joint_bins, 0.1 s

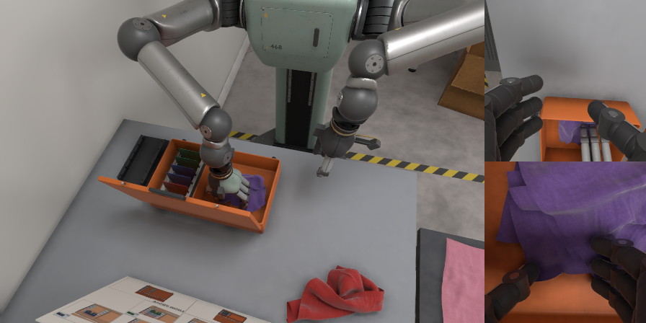R joints 110 20 -118 93 -65 18 63, 557 -91 25, 0 4 -100, -16 99 4, 50, tips 0 -35 145, 23 33 147, 0 33 146, -23 33 147. L joints 135 39 -120 118 -64 33 -11, 467 149 173, 0 -17 -99, 100 0 0, 44, tips 0 31 145, 23 -30 146, 0 -30 146, -23 -29 146. Torso joints 590. Base. Camera 959 146 896, -51 -23 -83, -29 95 -9

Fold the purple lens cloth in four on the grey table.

128 128 128 128 128 128 127 101 128 128 128 128 128 128 128 128 128 128 128 128 128 128 128 128 128 128 128 90 128 128 128 128 128 128 128 128 128 128 128 128 128 128 128 128
